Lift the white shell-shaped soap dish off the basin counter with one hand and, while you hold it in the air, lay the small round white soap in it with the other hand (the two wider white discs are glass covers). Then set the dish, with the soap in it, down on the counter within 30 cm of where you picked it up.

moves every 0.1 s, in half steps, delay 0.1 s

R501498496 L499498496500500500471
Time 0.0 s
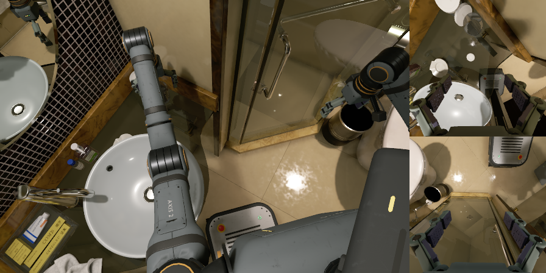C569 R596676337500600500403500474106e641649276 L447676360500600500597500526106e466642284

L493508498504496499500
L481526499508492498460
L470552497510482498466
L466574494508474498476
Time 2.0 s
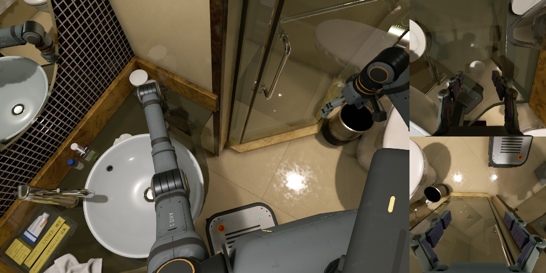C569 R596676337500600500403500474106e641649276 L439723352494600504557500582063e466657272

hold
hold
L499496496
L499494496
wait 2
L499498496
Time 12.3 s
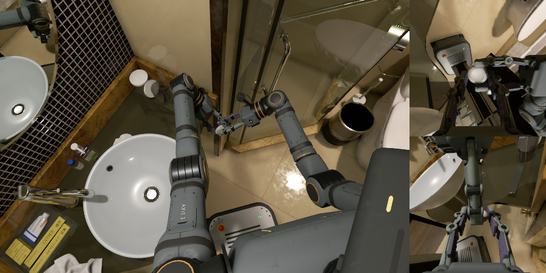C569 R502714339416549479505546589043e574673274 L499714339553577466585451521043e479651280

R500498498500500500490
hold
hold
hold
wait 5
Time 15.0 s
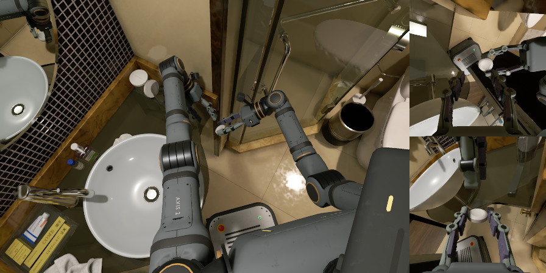C569 R502714339416549479505546589042e574673274 L486703346542583464587452490058e474640286

R553460505507492511500 L448500497516546508500
R563444505512488516500 L447500495515546509500
R557428498515484519500 L449500494513546509494
R543416491517480520500 L449498494512548507500
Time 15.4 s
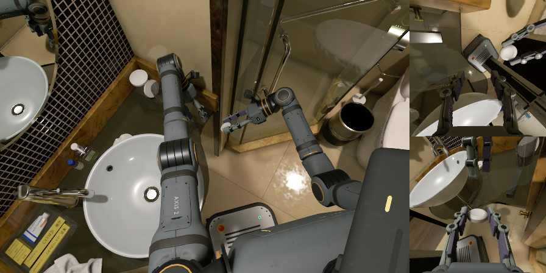C569 R509709340414546478500543590042e579674275 L477704346529588464582458463058e473639287

R529410485518478522500 L449494494510548508490
R518408481520478522500 L450492496508550506500
R511406479520478522500 L450490496506548507495
R508406475521478519500 L451488500506550507500
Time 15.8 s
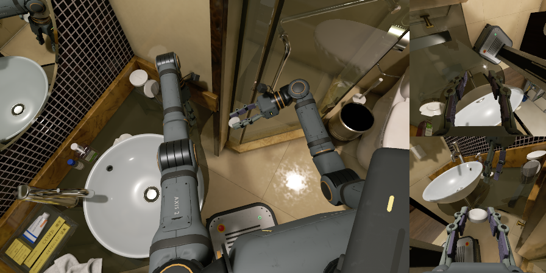C569 R515694339412538472484531594042e586674275 L467704346513592463568464436046e473639287

R506406476521478519500 L451486500504548507496
R506406474521478519500 L451484502504550507500
R508406473519478520500 L451482504501548506496
R508406473519478520500 L451480504501548506500
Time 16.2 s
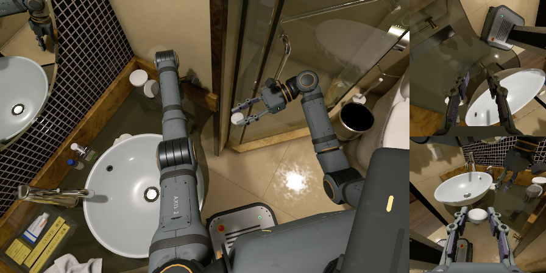C569 R516680336412533467471519594042e587674276 L459702346501593463551467420040e473638287

R508412475519478520500 L450480504498548507496
R506420476519480518500 L451478502498550507500
R503440481514486513500 L451478500494550508496
L452480497492548508500
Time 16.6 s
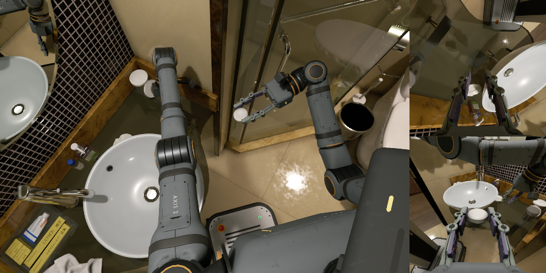C569 R518666332413527459459504591042e587673279 L451699348488592464528468409031e472637288

R500484494503496503500 L451482494489548507496
L451482492485546508500
R501498498 L450484490483546506500
L451486485481544507500
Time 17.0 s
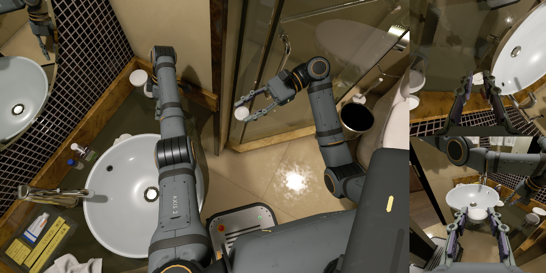C569 R518661330414526457455500590042e587672280 L443696348475590464503463407023e472637288

L452486483479544505500
L452488481477542506500
L452488479474542504500
L452490479472542505500
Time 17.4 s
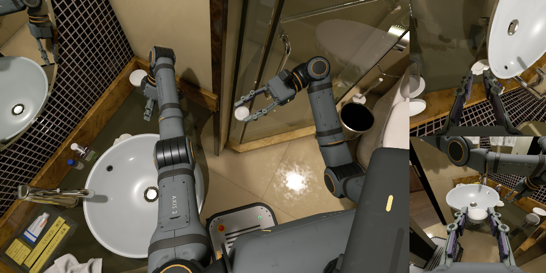C569 R518661330414526457455500589042e587672280 L433694345461583461479451416023e471637288

L452490479472540505500
L452490479470540505500
L452490479470538505500
L452490479468538506500
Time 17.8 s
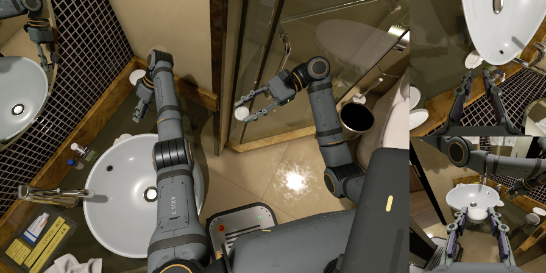C569 R518661330414526457455500589042e587672280 L425693343450576458462437432023e470639287

L453490479468536506500
L456490480468534506500
L461490483472530503500
L468490485476524504500
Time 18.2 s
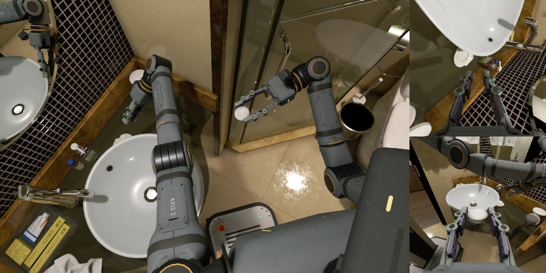C569 R518661330414526457455500589042e587672280 L417692340439567457452426454023e469641285

L479492489482516502500
hold
L497496495
hold
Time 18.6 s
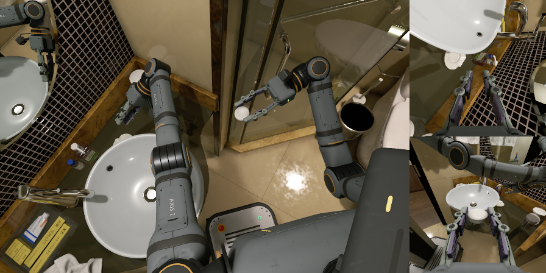C569 R518661330414526457455500589042e587672280 L413691339435562456449421466023e469641285

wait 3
L502498493
hold
hold
L503496495
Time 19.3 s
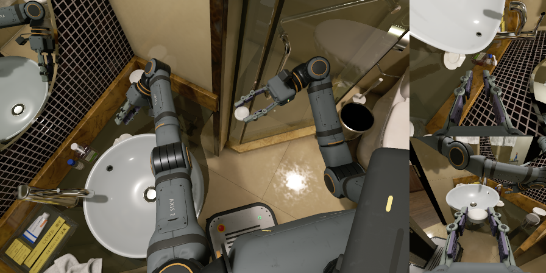C569 R518661330414526457455500589042e587672280 L413691339434562456449421466023e469642285

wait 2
R501502498 L501500496
R501512498e499512502 L501510496e499510502
R501526498e499528502 L501526496e499526502
R500544498e499546502 L500544494e500544500
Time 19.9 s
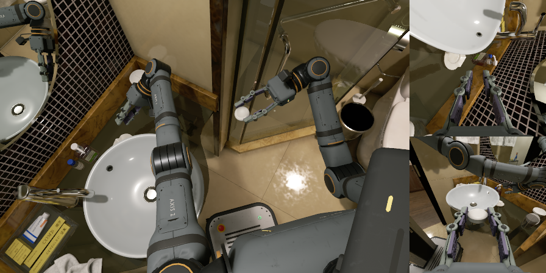C569 R518663330414526457455500589042e587674280 L414692339434562456449421466023e469643285

R500556498e498552500 L501556496e499546504
R500566498e498556499 L501566496e498542507
R501564498e498556500 L501562496e498544507
R501560498e499554502 L501558496e499546504
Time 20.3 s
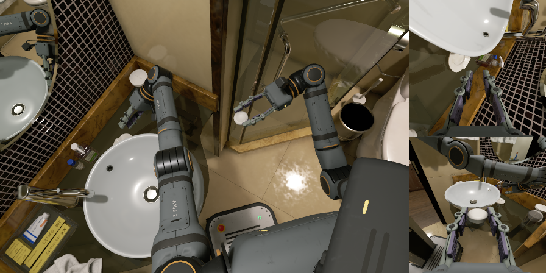C569 R518671330414526457455500589042e587681280 L413701338434562456449421466023e469650285

R501554498e499554502 L501552496e499550502
R501554498e499554502 L501552496e499550502
R500552498e499554502 L501552496e499550502
R500552498e499554504 L501550496e499550502
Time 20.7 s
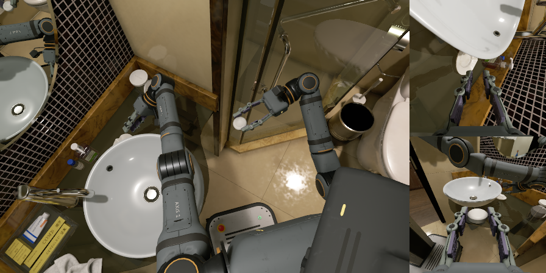C569 R518682330414526457455500589042e587693279 L413712338434562456449421466023e469661285

R500550498e499554504 L501550496e499550502
R501548498e499554504 L501548496e500554502
R501540498e500552506 L501540496e500558500
R501528498e500538506 L501526496e500542500
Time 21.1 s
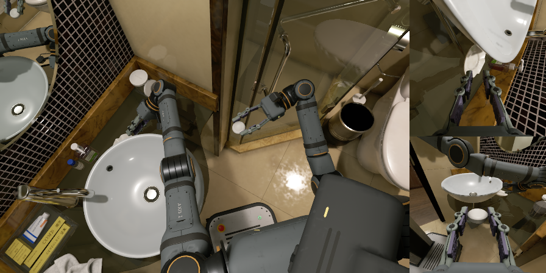C569 R518690330414526457455500589042e587700280 L413720338434562456449421466023e469668285

Re499518504 Le500520500
hold
hold
L498514492502502500500
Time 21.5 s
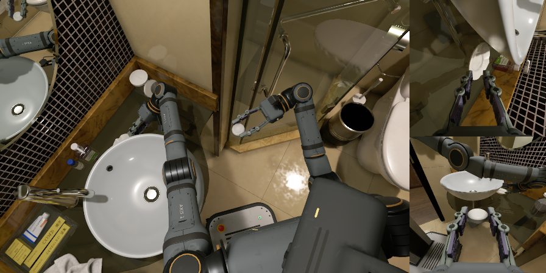C569 R518693330414526457455500589042e587705280 L413723339434562456449421466023e469674285

L495530489501502498500
L495540489
R500498498 L496536491501500498500
L498524492
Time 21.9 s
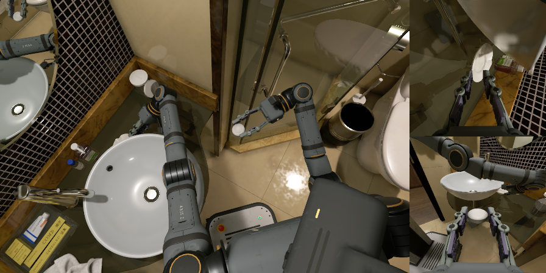C569 R518694330414526457455500589042e587705280 L413727338435562457448422466023e469675284

L500510494
hold
hold
hold
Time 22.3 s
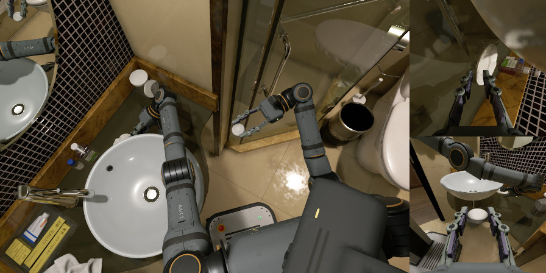C569 R518694330414526457455500589042e587705280 L413731337435563457447422466023e468674284

L501500498
L500502498502502500500
L500506498
L501508498
L501510496
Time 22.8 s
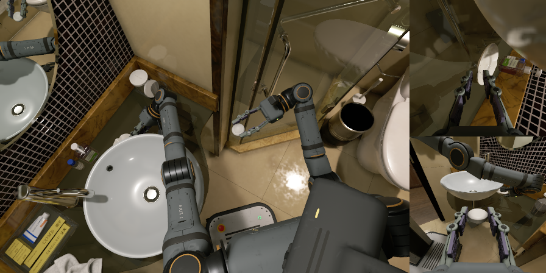C569 R518694330414526457455500589042e587705280 L412732338435563458447423465023e468674285

L501508498e495458522
L501508496e495456520
L500510494e496464517
Le498482509
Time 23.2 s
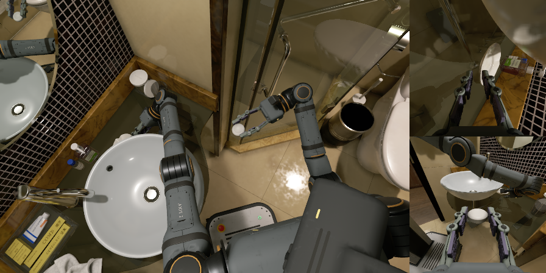C569 R518694330414526457455500589042e587704280 L412734338435563458447422466022e467668288

L500496494
L500492494500500500497
L500492494500500500497e501504498
L500496494500500500497
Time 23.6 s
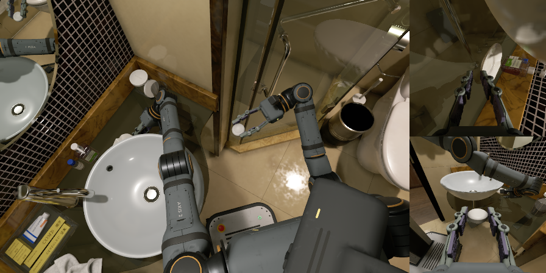C569 R518694330414526457455500589042e587705280 L412734338435563458447422466022e467668287

hold
L501496496
Le501504496
L494496491
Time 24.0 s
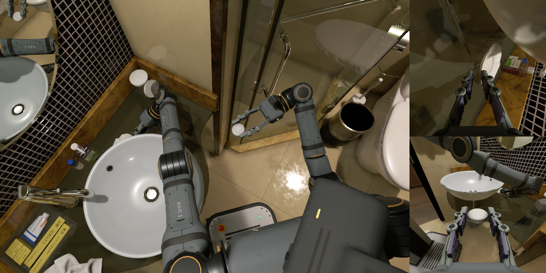C569 R518694330414526457455500589042e587704280 L412734338435563458447422466019e467667288

L486494485
L481494480
L480494478
L485496483
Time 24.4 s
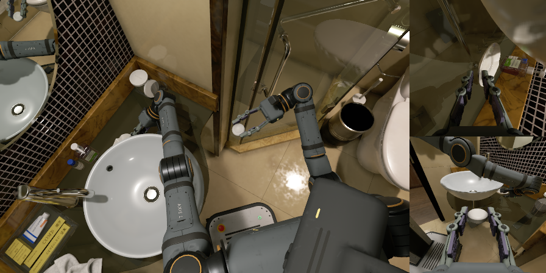C569 R518694330414526457455500589042e587705280 L411733337435563458447423466020e467673285

L491498488500500502480
L496498493
hold
hold
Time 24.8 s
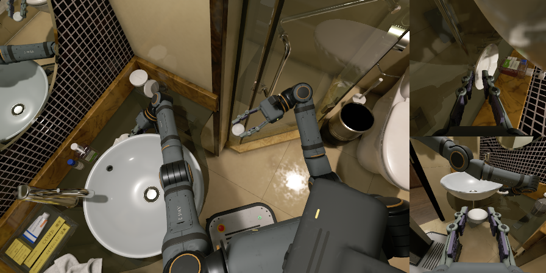C569 R518694330414526457455500589042e587705280 L409733335435563458447422465015e466676283

hold
L501498496
hold
L500492498
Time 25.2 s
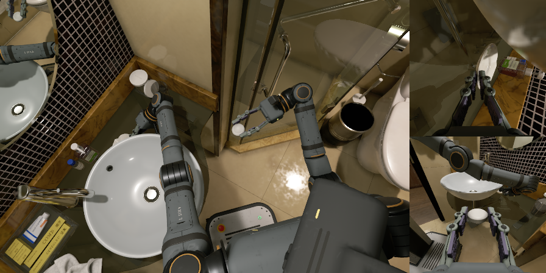C569 R518694330414526457455500589042e587705280 L408733335434563458448422466006e466676283

L498482500
L489468513504504499500
L478454528508506500500
L471448540511510501500
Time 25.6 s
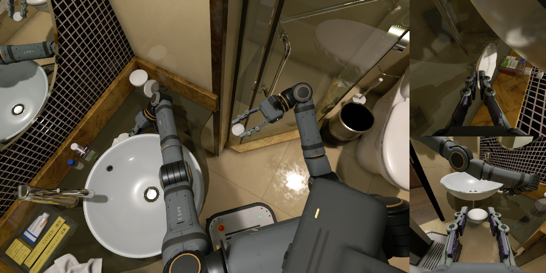C569 R518694330414526457455500589042e587705280 L407731337434563459447423465005e466676283

L470450545511510501500
L476460537511510501500
L483472525509508502500
L492484510
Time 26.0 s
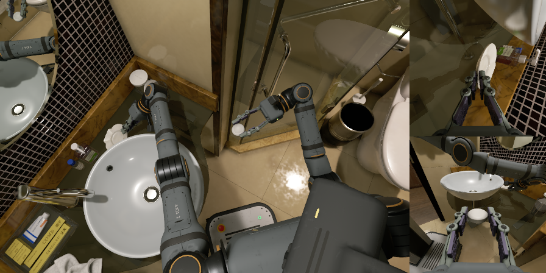C569 R518694330414526457455500589042e587705280 L403724343432565466446424464005e464670286

hold
L501494496
hold
hold
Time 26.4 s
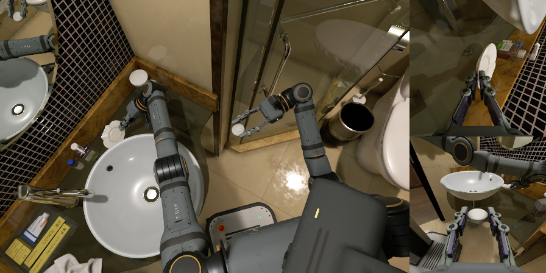C569 R518694330414526457455500589042e587705280 L402722345431566469445425463005e464670286

hold
R501492498e499490502 L503490495e500488502
R501480498e499478502 L503478495e500474502
R501462498e499462502 L503460495e500458502
R501446498e499450504 L502444493e500450500
R501432498e498444507 L502430493e500448500
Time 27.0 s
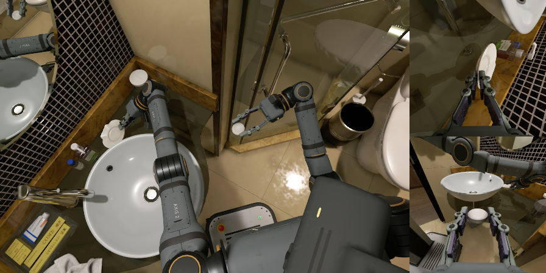C569 R518690330414526457455500589042e587700280 L402719345431566469445425463005e464666286

R501434498e498442507 L500432494e500446500
R501440498e497444505 L501438496e499442502
R501446498e499446502 L501444496e499440504
R501448498e499446502 L503446495e501442504
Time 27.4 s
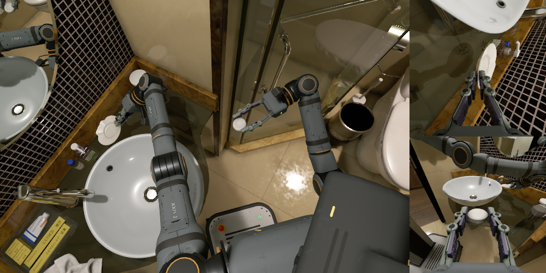C569 R518681330414526457455500589042e587693281 L402709345431566469445425463005e464660285

R501446498e499446502 L503444495e500442502
R501448498e499446502 L503446495e499440504
R501448498e499446502 L501446496e499440504
R501448498e499446502 L501446496e499440504
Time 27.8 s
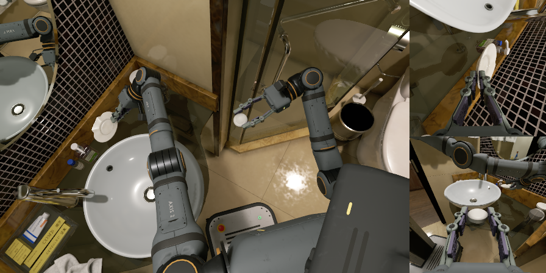C569 R518671330414526457455500589042e587682280 L402700345431566469445425463005e464649285

R501452498e499446502 L501450496e499438504
R501462498e498450499 L503460495e500438506
Le500454506
L503488495
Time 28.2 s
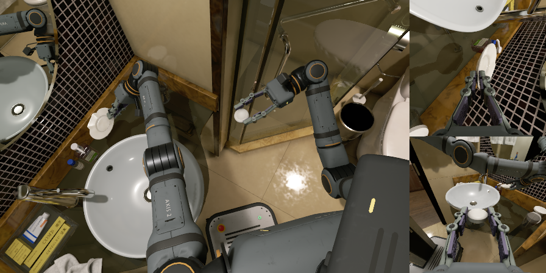C569 R518664330414526457455500589042e587674280 L402693345431566469445425463005e464640286

hold
hold
hold
hold
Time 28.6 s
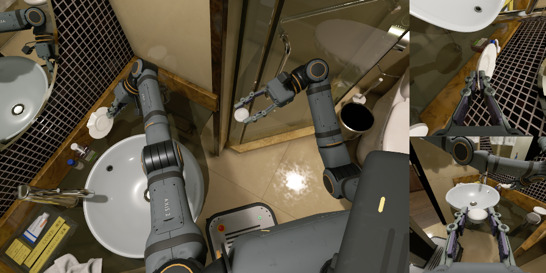C569 R518663330414526457455500589042e587674280 L402692345431566469445425463005e464640286

R501500498 L503494495
R500516498500504500500 L508496508508500500500
R498536499500506500500 L516498523518498498500
R496554499500510500500 L530502538527496493500
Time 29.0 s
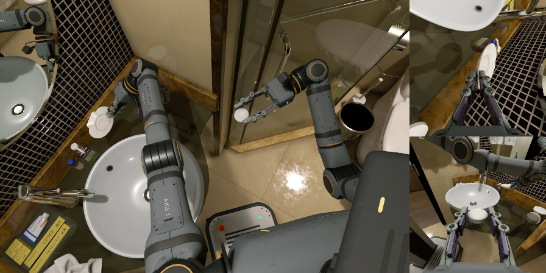C569 R518665330413526458456500590042e587674280 L402692346431566470445426462005e464639286

R494562501500510500500 L544506545534492489500
R496562499500512500500 L559514545538486486500
R496554499500510500500 L569522538539480482500
R498536499 L579530526534474481500
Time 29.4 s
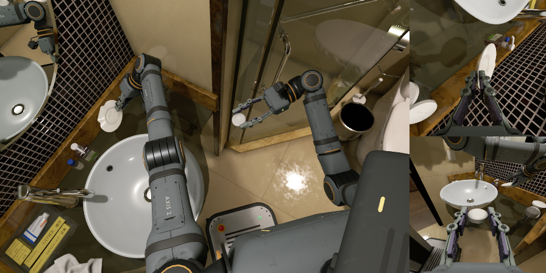C569 R517675331411526463461500592042e588676275 L409694354437575480444438445005e465637287

L584534514530470478500
R501504498 L585536504523464478500
L585536495519462477500
R501498498 L583532488515460478500
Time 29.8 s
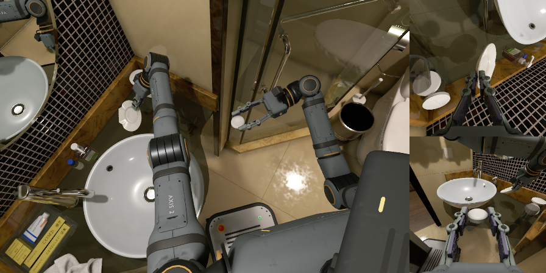C569 R516679331410526464463500593042e588677273 L423701358450585483449455426005e468636289

L582532480513458478500
L581528476509458479500
L578524472507456480500
L573520470503456479500
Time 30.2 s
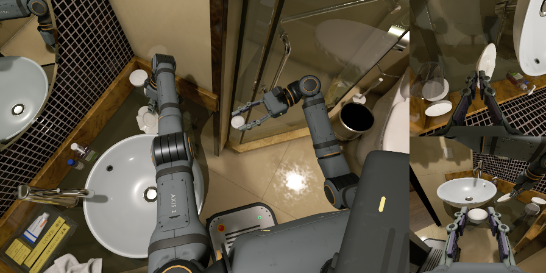C569 R517679331410526464463500593042e588677273 L436707356465591480464467413005e470635289

L568516467501456479500
L564512468501456479500
L560510469499456480500
L556508470500456482500
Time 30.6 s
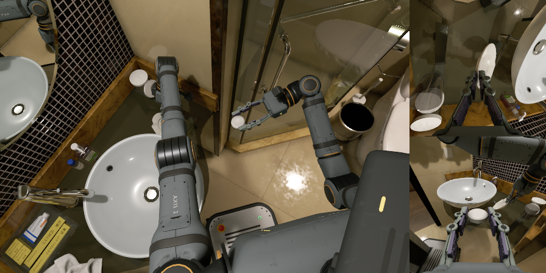C569 R517679331410526464463500593042e588677273 L449710352484595474486472405005e472640287

L552506471498456482500
L549504473500454482500
L546502476500454482500
L540502480500454482500
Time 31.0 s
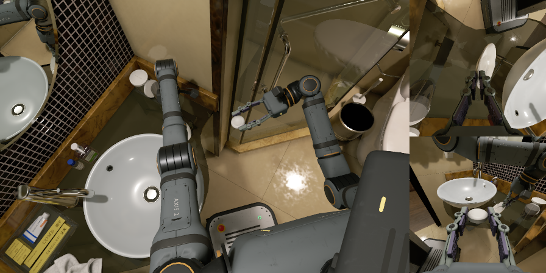C569 R517679331410526464463500593042e588677273 L457712348502596472509472404005e472645285

L537500483501456481500
L533498484501456481500
L530496486502458483500
L520496489501470487500
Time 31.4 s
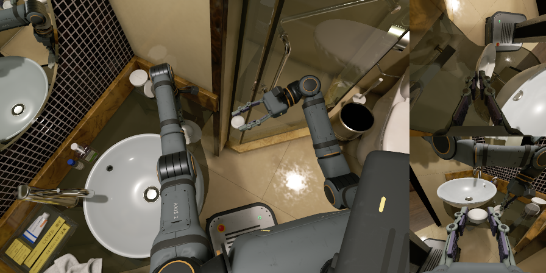C569 R517679331410526464463500593042e588677273 L463712346517595475528471408005e471649282

hold
L505498495
hold
hold
L501496498500500500500
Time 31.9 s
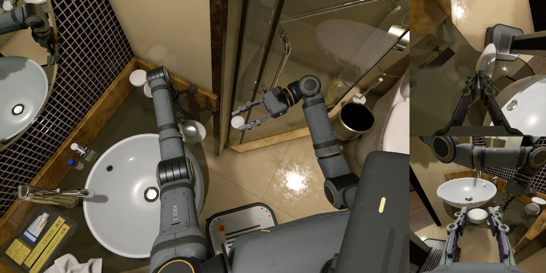C569 R517679331410526464463500593042e588677273 L465712346523595477535470411005e470652279

hold
L505496495499492496500
L513494493502478491500
L520492489501464485500
L521490486502456483500
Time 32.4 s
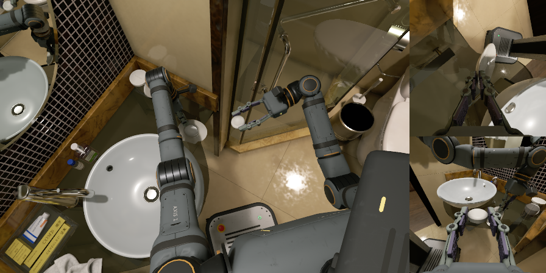C569 R517679331410526464463500593042e588677273 L466712345527594479541470414005e470653278

L523486484501454481500
L522484482500456482500
L524482482499456480500
L524482480497456478500
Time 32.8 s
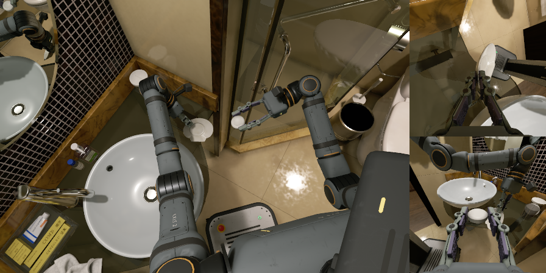C569 R517679331410526464463500593042e588677273 L470710343540591489558465427005e469660271

L523480478497456478500
L524478473494458477500
L526476471492458477500
L527474469492458475500
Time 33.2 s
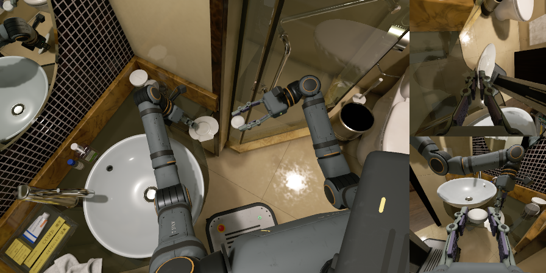C569 R517679331410526464463500593042e588677273 L474706339554584501571455446005e466668261

L527474469490458476500
L527474467490460476500
L526474465490460476500
L526474463490460476500
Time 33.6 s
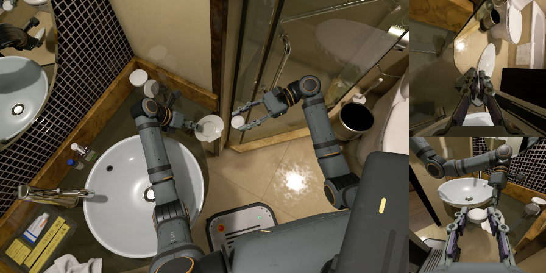C569 R517679331410526464463500593042e588677273 L478702334563577511575443467005e465673251

L525474461488460476500
L525474461488460476500
L525474461487460474500
L525474461487460474500
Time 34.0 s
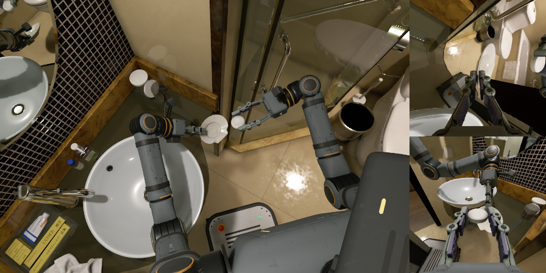C569 R517679331410526464463500593042e588677273 L483698328569569522572432489005e463676238

L525474459487460474500
L524474457487462474500
L524474457485462475500
L525476459485464475500
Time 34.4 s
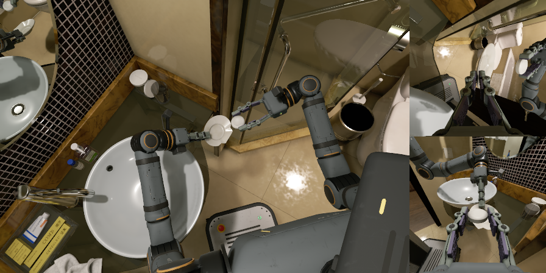C569 R516679331410526464463500593042e588677273 L487694322572561534561422510005e461678224

L524478463486468479500
L519484469489474482500
L515488478493484487500
L507492488496492493500
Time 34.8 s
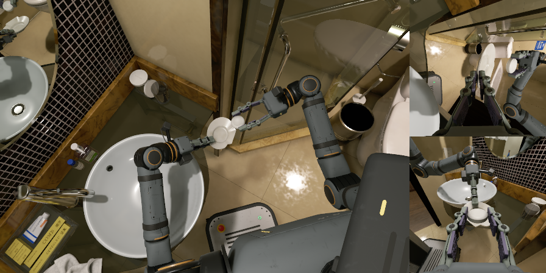C569 R517679331410526464463500593042e588677273 L490692317572556542551417524005e460677215

hold
L501498498
L501498498502500500500
hold
